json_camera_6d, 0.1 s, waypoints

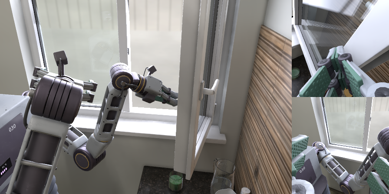R -215 -38 654, -25 -19 95, 92 25 29, 112. L 105 7 928, 82 33 48, 57 -31 -76, 0. Camera 1077, 0 -90 -43
{"right": {"position": [-0.215, -0.038, 0.654], "rotation": [0.292, -0.950, -0.113, 0.923, 0.250, 0.293], "gripper": 0.112}, "left": {"position": [0.105, 0.007, 0.928], "rotation": [0.099, -0.891, 0.444, 0.571, -0.315, -0.758], "gripper": 0.000}}

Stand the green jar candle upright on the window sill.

{"right": {"position": [-0.214, -0.038, 0.654], "rotation": [0.292, -0.950, -0.112, 0.923, 0.250, 0.292], "gripper": 0.112}, "left": {"position": [0.115, 0.012, 0.921], "rotation": [0.115, -0.889, 0.444, 0.552, -0.314, -0.773], "gripper": 0.000}}
